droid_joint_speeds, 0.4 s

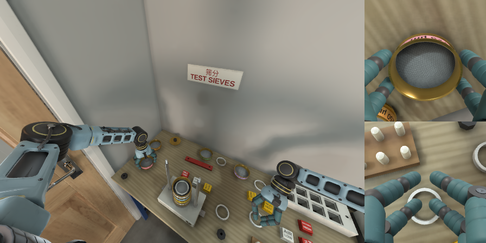R joints 80 53 -112 87 120 -79 -36, 363 -239 63, -53 31 -79, 51 86 0, 9, tips 18 -12 131, 19 13 131, -19 12 131, -19 -12 131. L joints 89 51 -123 81 95 -56 -18, 500 339 27, 0 0 -100, -69 72 0, 73, tips 19 45 131, 19 -44 131, -19 -44 131, -19 44 131. Torso joints 748. Base. Camera 138 22 661, 77 20 -61, 25 -97 0

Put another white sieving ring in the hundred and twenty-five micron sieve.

[0.00, 0.00, 0.00, 0.00, 0.00, 0.00, 0.00, 0.92, 0.000, 0.000, 0.000, 0.000, 0.000, 0.000, 0.000, 0.000, 0.000, 0.000, 0.000, 0.000, 0.00, 0.00, 0.00, 0.00, 0.00, 0.00, 0.00, 0.51, 0.000, -0.022, -0.003, 0.000, 0.041, -0.004, 0.000, 0.035, -0.002, 0.000, -0.042, -0.002, 0.000, 0.000, 0.000, 0.000]
